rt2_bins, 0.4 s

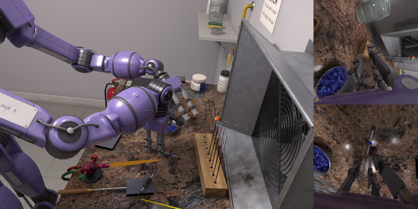R 584 41 21, 0 0 -100, -43 -90 0, 25. L 703 154 97, 58 -58 -56, 40 -40 83, 21. Camera 567 -696 690, 1 84 -54, 100 2 4

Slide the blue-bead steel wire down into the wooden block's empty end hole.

0 128 128 126 128 128 128 255 128 128 128 128 128 128 212
